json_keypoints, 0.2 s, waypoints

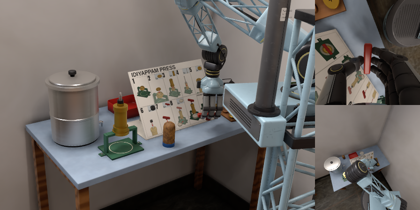R 535 148 87, 1 0 -100, -100 7 -1, 16, tips 0 -20 175, 30 18 178, 0 19 178, -30 19 178. Camera -955 686 768, 90 -18 -38, -19 -98 3
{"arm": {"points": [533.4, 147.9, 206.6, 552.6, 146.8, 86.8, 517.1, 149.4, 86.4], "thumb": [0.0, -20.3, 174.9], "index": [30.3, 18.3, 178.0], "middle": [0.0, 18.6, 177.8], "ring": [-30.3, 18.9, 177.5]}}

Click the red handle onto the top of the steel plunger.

{"arm": {"points": [524.5, 180.3, 235.5, 535.5, 182.4, 115.5, 515.0, 177.7, 115.4], "thumb": [0.0, 7.7, 160.9], "index": [30.3, 2.3, 172.0], "middle": [0.0, 3.5, 171.9], "ring": [-30.3, 2.9, 171.5]}}
